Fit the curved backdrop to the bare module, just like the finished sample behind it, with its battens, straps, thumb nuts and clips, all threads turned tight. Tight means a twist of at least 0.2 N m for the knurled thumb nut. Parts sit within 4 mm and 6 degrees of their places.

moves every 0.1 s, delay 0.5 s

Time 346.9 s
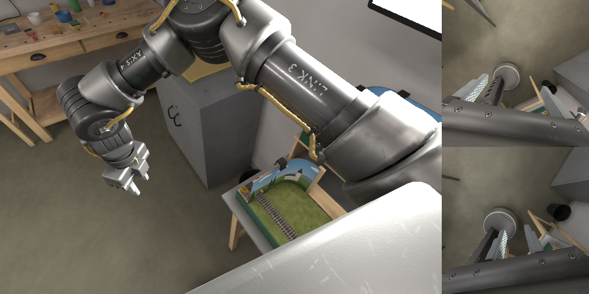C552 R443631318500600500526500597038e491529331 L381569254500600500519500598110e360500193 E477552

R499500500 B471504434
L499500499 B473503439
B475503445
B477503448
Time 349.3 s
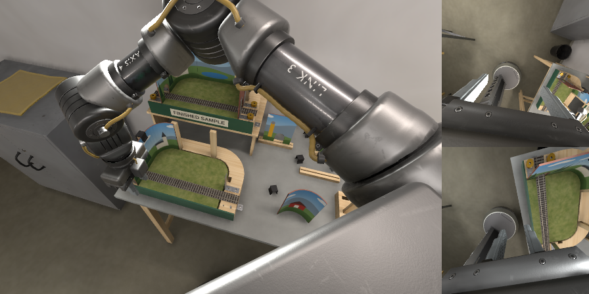C552 R443631318500600500525500597038e495529330 L381569254500600501519499598110e360500195 E477552

R548502518500524500500
R554503522500528500500
R559504523500530500500e553501527
R560504522500530500500e555500523
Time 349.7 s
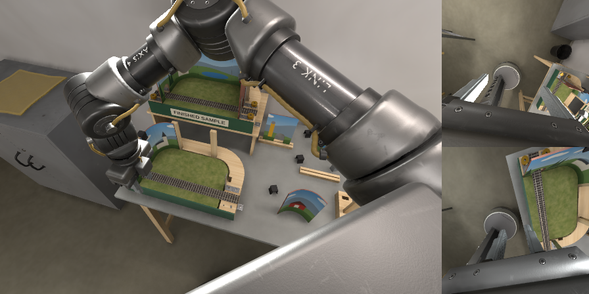C552 R447631319500600500532500595038e498529332 L381570254500600501519499598110e360500195 E477552

R559504522500529500500e557503520
R560504522500530499500e559505517
R559504522499530499500e559503512
R558504523500530500500e559501507
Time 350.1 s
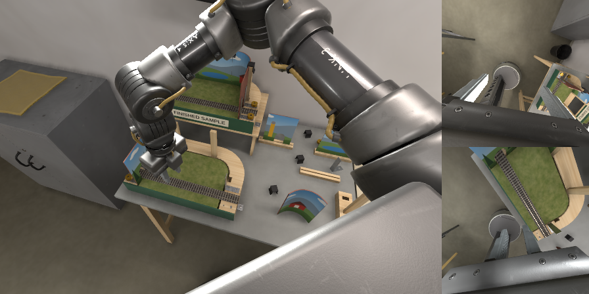C552 R467632328500600501564500577031e514529343 L381569254500600501519499598110e360500195 E477552

R559504523500530500500e561502503
R559503522500529499500e563505500
R558503522500529499500e564510496
R559504522500530500500e566516491
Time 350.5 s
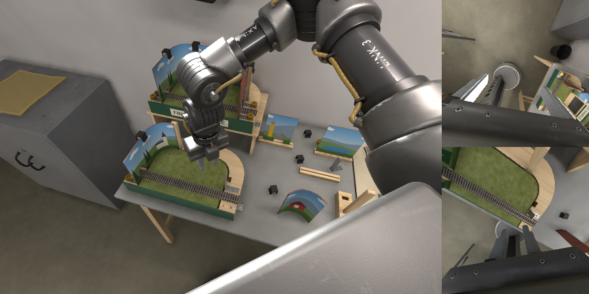C552 R492633337500600501590500543031e538531353 L381569254500600501519499598110e360500195 E477552

R559504523500530500500
R559504523500530500500
R558504522500530499500
R559504522500530499500
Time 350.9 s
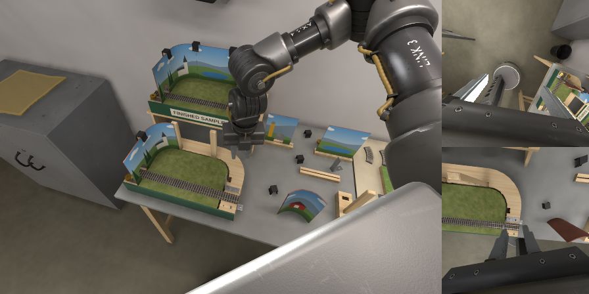C552 R516635347500600500600500501031e564532355 L381569254500600501519499598110e360500195 E477552

R559503523500530500500
R559504523500530500500
R559504523500530500500
R559504523501530499500
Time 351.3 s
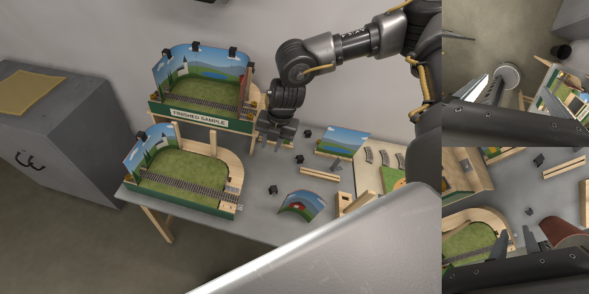C552 R541637358500600500591500458031e591537350 L381569254500600501519499598110e359500195 E477552

R559503522501529499500
R558504522500529499500
R558504523500530500500
R557503523500530500500
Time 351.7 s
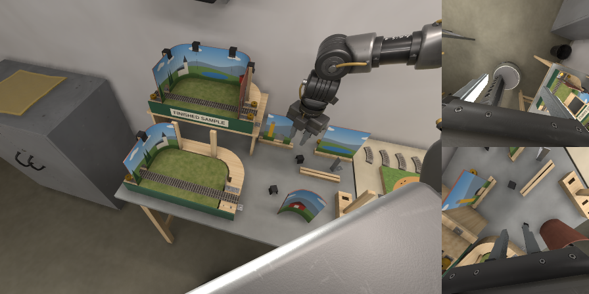C552 R565638368500600500564500423031e610541340 L381569254500600501519499598110e360500195 E477552

R552503521501527499500
R547504518501524499500
R538505516501520499500
R530506513500515500500
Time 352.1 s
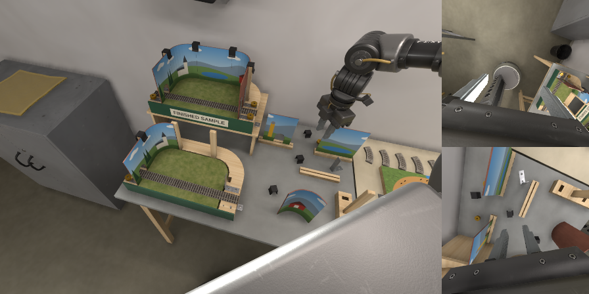C552 R590640378500600500526500403031e621545333 L381569254500600501519499598110e360500195 E477552

R520507509500510500500
R513507505500506499500
R505505502501503499500
R501502501
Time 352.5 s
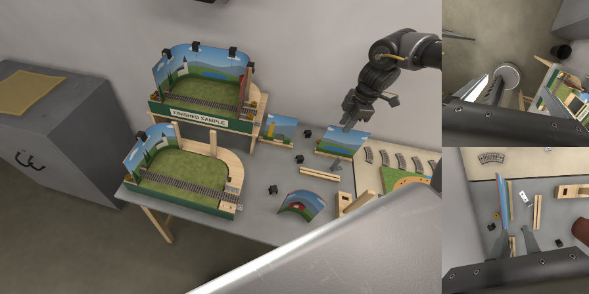C552 R612642386500600500487500401031e623548331 L381569254500600501519499598110e359500195 E477552

hold
R500499500500500500500
hold
R500501500
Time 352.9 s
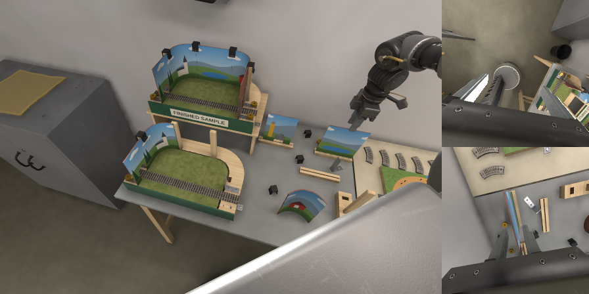C552 R619645389500600500474500403031e620550333 L381569254500600501519499598110e360500195 E477552

R501507502
R503513502
R502519500
R501523498
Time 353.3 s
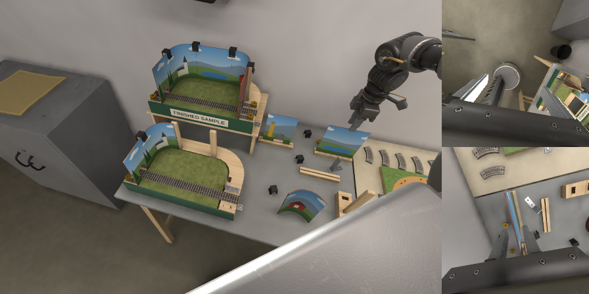C552 R620645390500600501473501404031e620550333 L381569254500600501519499598110e360500195 E477552

R499522497
R498518496
R498510497
hold
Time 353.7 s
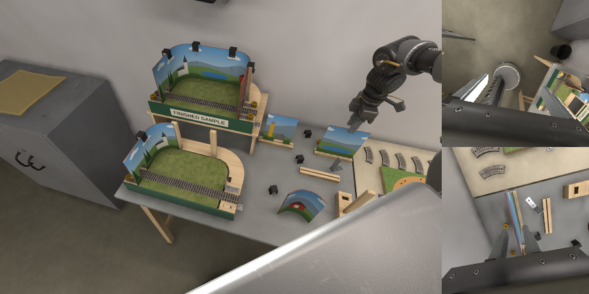C552 R620649390500600500473500404031e619552334 L381569254500600501519499598110e360500195 E477552

hold
R501500499499500500469
hold
R500500500500500500500
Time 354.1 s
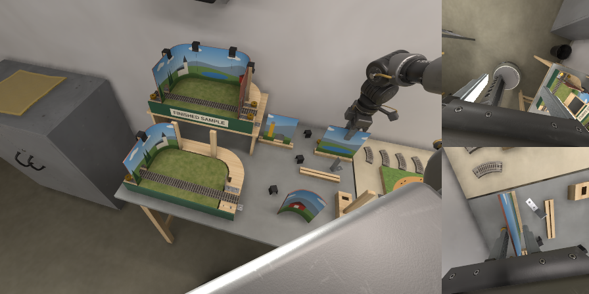C552 R620657389500600500473500404031e618556335 L381569254500600501519499598110e360500195 E477552

hold
hold
hold
R500499500
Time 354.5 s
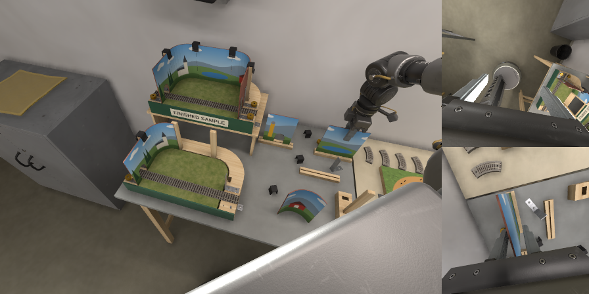C552 R620657389500600500473500404031e618557335 L381569254500600501519499598110e360500195 E477552

R500494500
R500486500
R500476500
R500468500
R500464499
